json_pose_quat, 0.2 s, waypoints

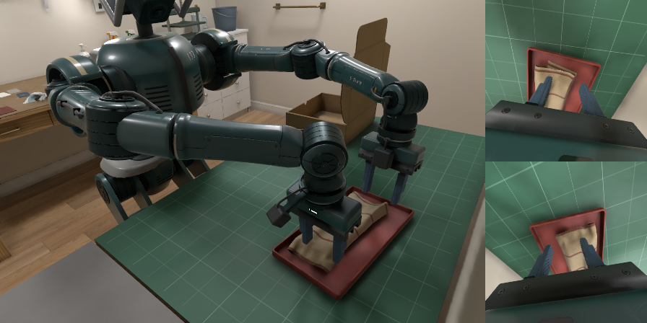R 606 -94 56, -2 15 -99, -100 9 3, 53. L 627 121 57, -3 -7 -100, 100 -9 -2, 53. Base. Camera 791 -479 468, -60 63 -49, 75 66 -6
{"right": {"position": [0.606, -0.094, 0.056], "rotation": [0.045, -0.674, 0.735, 0.060], "gripper": 0.053}, "left": {"position": [0.627, 0.121, 0.057], "rotation": [0.016, 0.738, 0.673, -0.033], "gripper": 0.053}, "base": [0.000, 0.000, 0.000]}

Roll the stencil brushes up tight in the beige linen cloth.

{"right": {"position": [0.606, -0.094, 0.055], "gripper": 0.047}, "left": {"position": [0.627, 0.121, 0.058], "rotation": [0.016, 0.738, 0.674, -0.032], "gripper": 0.047}}
